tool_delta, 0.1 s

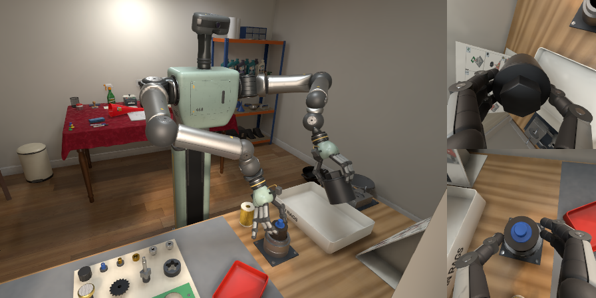R 219 600 680, 45 75 -48, -73 0 -68, 63, tips 0 -40 145, 23 40 146, 0 40 146, -23 101 131. L 433 458 768, 33 78 -54, -59 61 52, 84, tips 0 51 144, 23 -46 146, 0 -51 146, -23 -43 146. Base. Camera 710, 2 42 91, 100 -5 0

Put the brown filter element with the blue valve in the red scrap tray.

R494501506500500500505t500495500i500503500m500503500r500501498 L500500499500500500485t500457490i500524497m500524498r500523497 B500500500
